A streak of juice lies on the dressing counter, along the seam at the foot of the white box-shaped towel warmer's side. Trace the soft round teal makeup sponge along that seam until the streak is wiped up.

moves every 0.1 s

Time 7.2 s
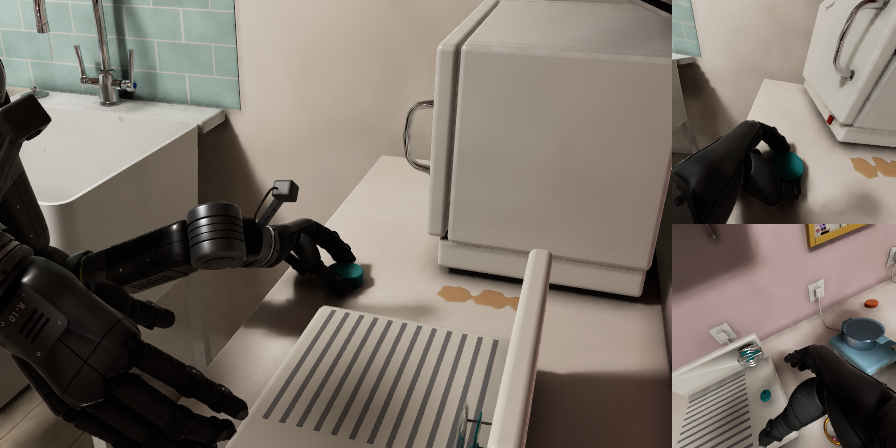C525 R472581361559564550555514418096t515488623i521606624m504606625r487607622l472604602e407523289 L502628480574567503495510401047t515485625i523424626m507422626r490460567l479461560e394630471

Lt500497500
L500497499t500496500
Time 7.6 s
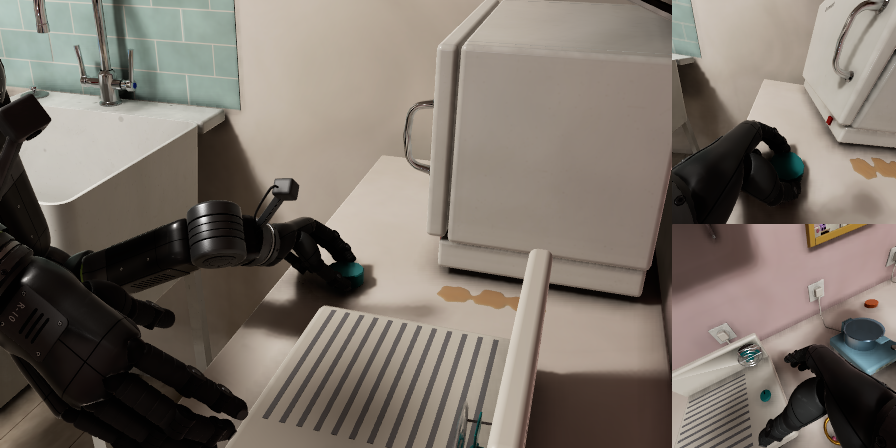C525 R472581361559564550555514418096t515488623i521606624m504606625r487607622l472604602e407523289 L502626480574567503495510401044t516484625i523426625m507424626r490460566l479461560e395630471

L519483496500496500500t501483497i499509499m499510498l500500497
L528489495500493500500t501483497i499508499m500510498r500500497e539497486
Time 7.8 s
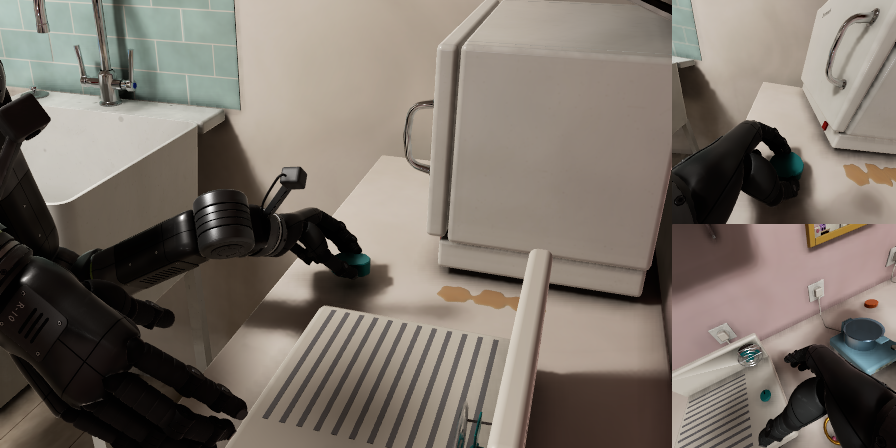C525 R472581361559564550555514418096t515488623i521606624m504606625r487607622l472604602e407523289 L505623480574567505497510401034t516478624i523431625m506427625r490460564l479461558e401629469

L536497492500491500500t500489498r500500497l501500497e544494481
L540501492500490500500t499495499i500503500m500506499r500500497e545491479
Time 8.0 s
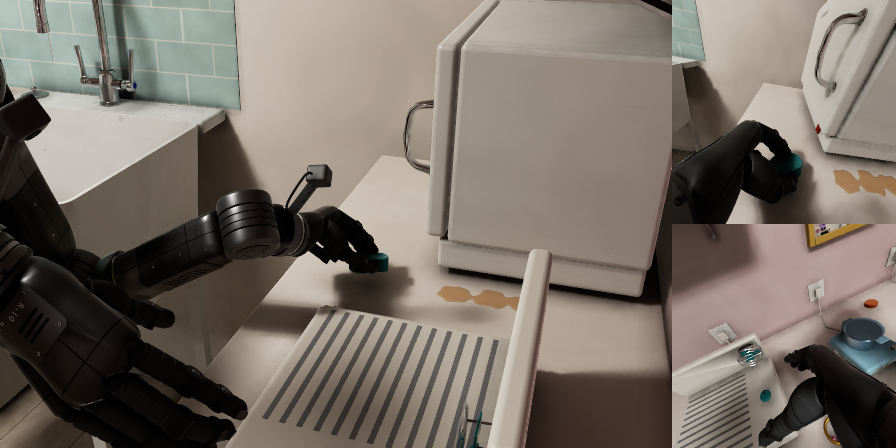C525 R472581361559564550555514418096t515488623i521606624m504606625r487607622l472604602e407523289 L512622479573567509504510401026t517473623i523434624m506430625r490460563l479461557e410628466

L541504491500490500500t499499500r500500497l501499498
L539503493500490500500t499500500i501501500m500504500r500500497l500500498
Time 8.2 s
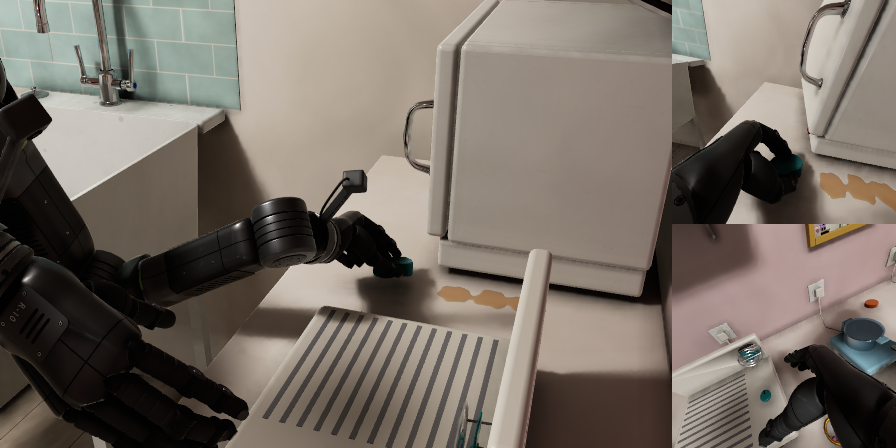C525 R472581361559564550555514418096t515488623i521606624m504606625r487607622l472604602e407523289 L521623477572567514511510401026t516474623i523435625m506431625r490460561l479461555e419626461

L532502494500492500500r500499498l500499498
L523501495500494500500t499499500m500503500l500499499
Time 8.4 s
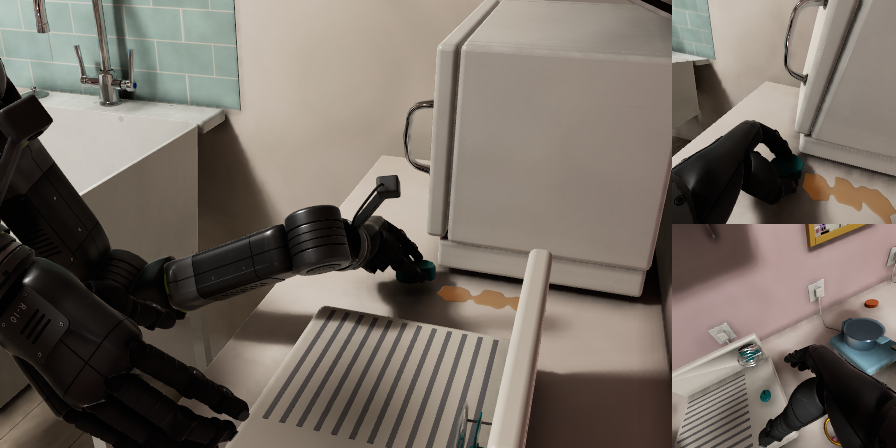C525 R473581361559564550555514418096t515488623i521606624m504606625r487607622l472604602e407523289 L528624476571568519517510402028t516476624i524435625m506430625r490460559l479460554e426623457

L512500497t499499500r500499501l500499501
L503499499i500499500m500503499r500499502l500500502
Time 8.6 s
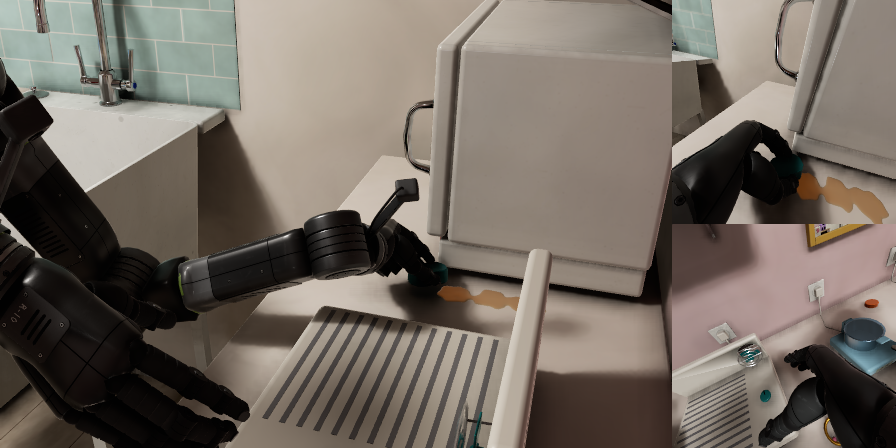C525 R473581361558564550555514418096t515488623i521606624m504606625r487607622l472604602e407523289 L532624475571568521520510402030t516477624i524435624m506430626r490459559l479459554e430622455

Lt499498500i500499501r500500503l500501503
Lt500498500m500503499
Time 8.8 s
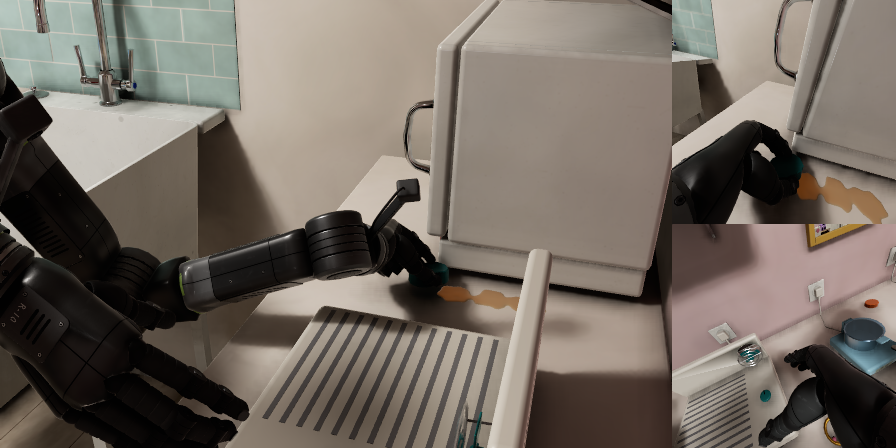C525 R472581361559564550555514418096t515488623i521606624m504606625r487607622l472604602e407523289 L532624476571568521519510402031t515478624i524435625m506430626r490459561l479460555e430622455

Lr500500502l500501502
L501502499
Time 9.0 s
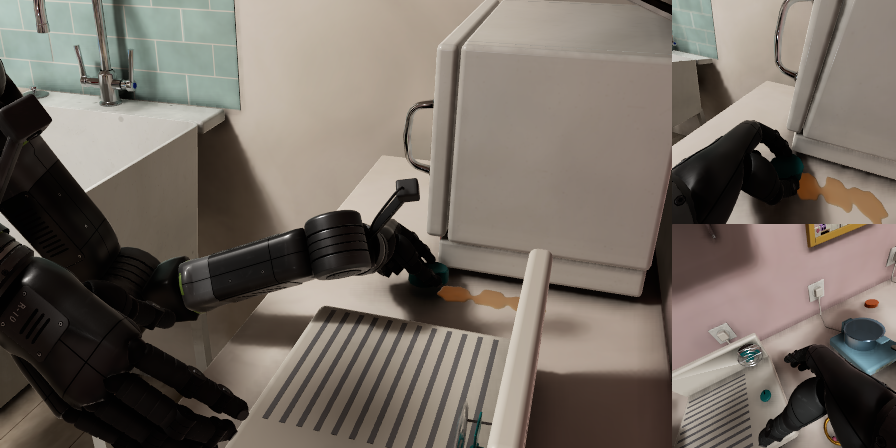C525 R472581361559564550555514418096t515488623i521606624m504606625r487607622l472604602e407523289 L532624476571568521519510402032t516479625i524434625m506430626r490459562l479461557e430622455

L504507498r500500502
L509509496l501500501
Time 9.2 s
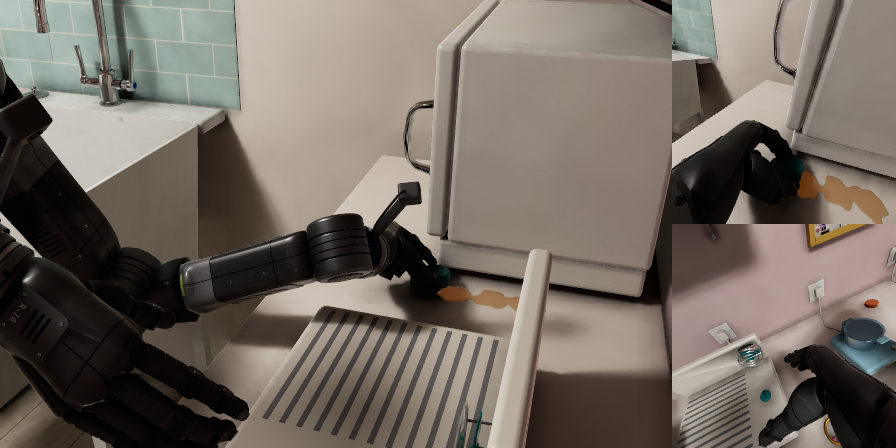C525 R473581361559564550555514418096t515488623i521606624m504606625r487607622l472604602e407523289 L532626475571568521519510402032t516479625i524434625m506430626r490459563l478461557e430622454

L515507494e512493500
L521504492e519489501
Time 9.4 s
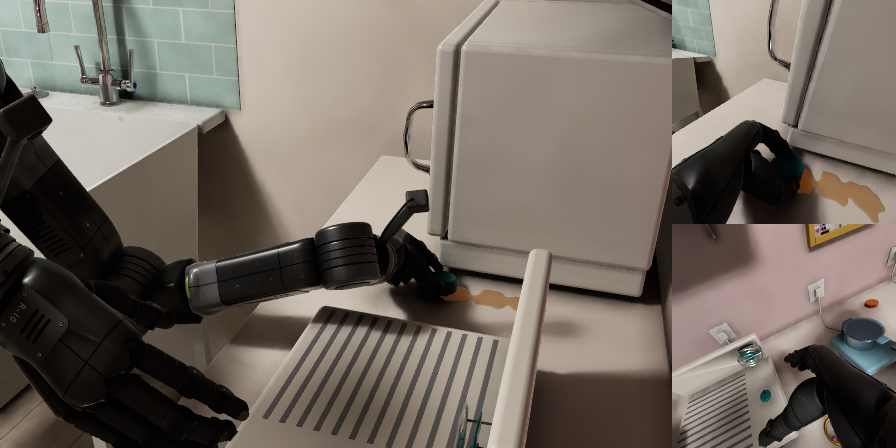C525 R473581361559564550555514418096t515488623i521606624m504606625r487607622l472604602e407523289 L534627475571568521519510402032t516479625i524434625m506430626r491459564l479461558e432621454

L526501491500500499500e524485501
L529500489e526482495
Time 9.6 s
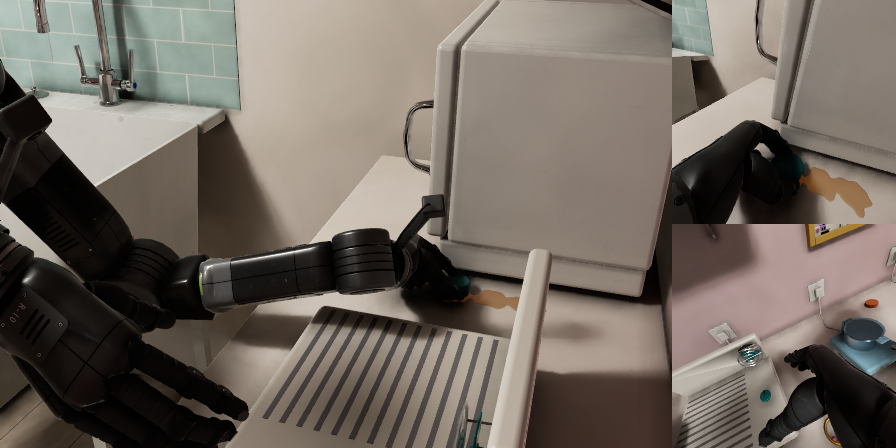C525 R472581361559564550555514418096t515488623i521606624m504606625r487607622l472604602e407523289 L541628473571567521520510402032t516479625i524434625m506430626r491459564l479461558e437618454

L530499489500500499500e526480490
L530499489e526478487
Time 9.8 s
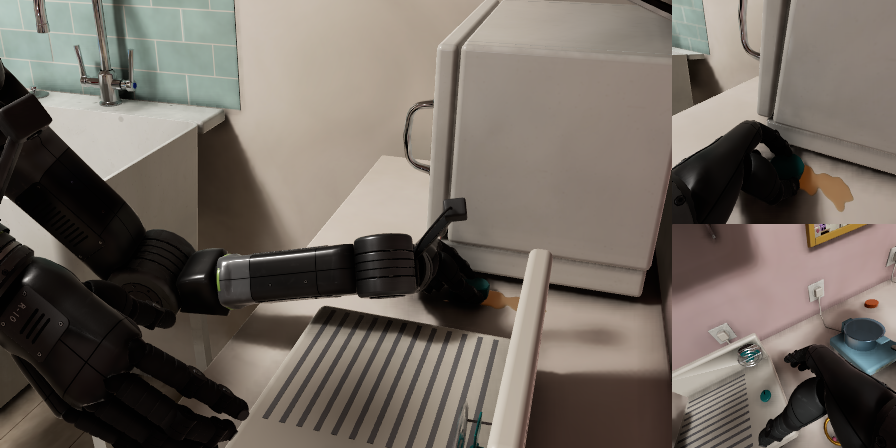C525 R473581361559564550555514418096t515488623i521606624m504606625r487607622l472604602e407523289 L547628470571567521520510402032t516479625i524434625m506430626r491459564l479461558e442614452

L530499488500501499500
L530499488500503499500
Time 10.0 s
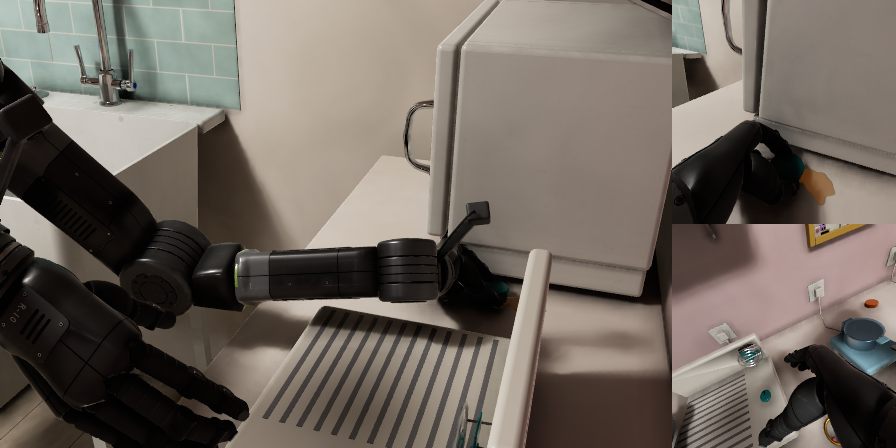C525 R473581361559564550555514418096t515488623i521606624m504606625r487607622l472604602e407523289 L552628469572567521520510403032t516479625i524434625m506430626r491459564l479461558e447609450

L529499487500505499500l500500501
L527499487499507499500t499497500
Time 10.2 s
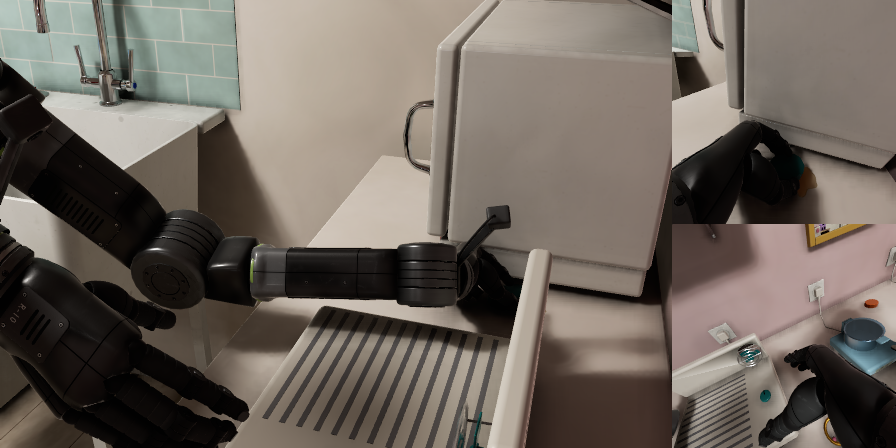C525 R473581361559564550555514418096t515488623i521606624m504606625r487607622l472604602e407523289 L560628466573566519517510402032t516479625i524434625m506430626r491459564l479461558e452604447

L523499488499508499500
L515499490500510499500
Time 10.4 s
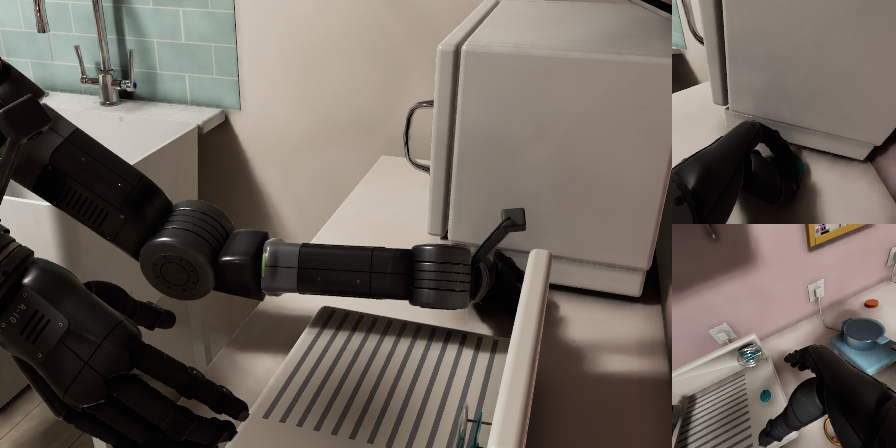C525 R473581361559564550555514418096t515488623i521606624m504606625r487607622l472604602e407523289 L565628463574566515512509401033t515480625i524434625m506430626r491459564l479461559e455600446

L503499491500512499500
L491500495500512500500t500496499
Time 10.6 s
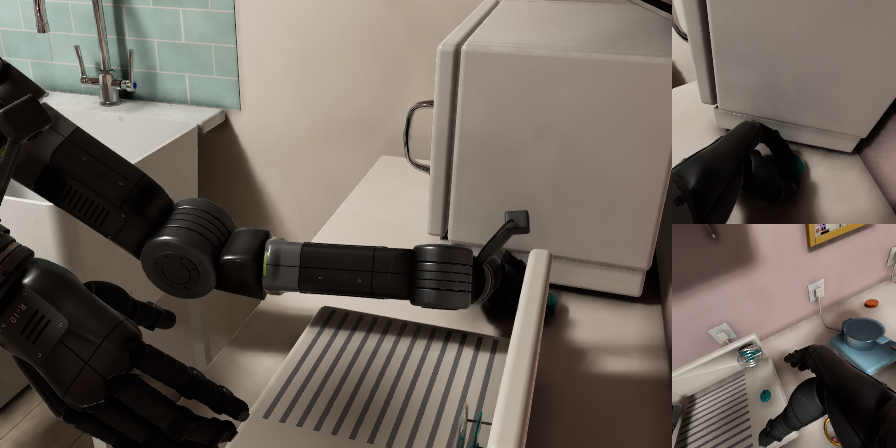C525 R473581361559564550555514418096t515488623i521606624m504606625r487607622l472604602e407523289 L566628461575565509504510401033t515480625i524434626m506430626r491459564l479461559e454602447

L481499502500509500500
L474499508500506501500
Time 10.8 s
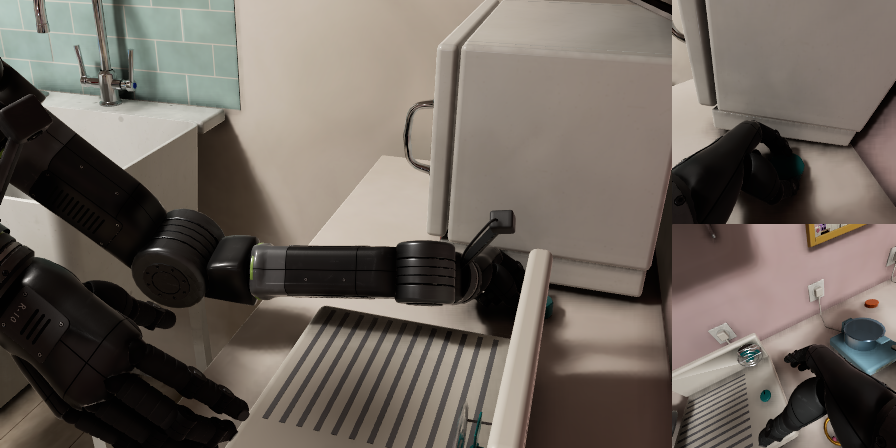C525 R473581361558564550555514418096t515488623i521606624m504606625r487607622l472604602e407523289 L563628460576565504497510401033t516480625i524434626m506430626r491459564l479461559e449607450

L469499511500504501500
L467499512500503501500
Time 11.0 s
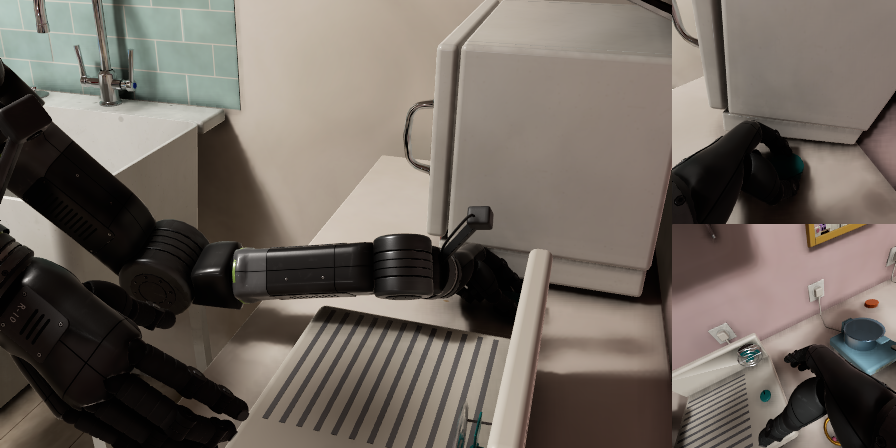C525 R472581361559564550555514418096t515488623i521606624m504606625r487607622l472604602e407523289 L558628462575566501493509401033t516480625i524434626m506430626r491459564l479461559e444612454

L466499512500502501500
L467499512500501501500
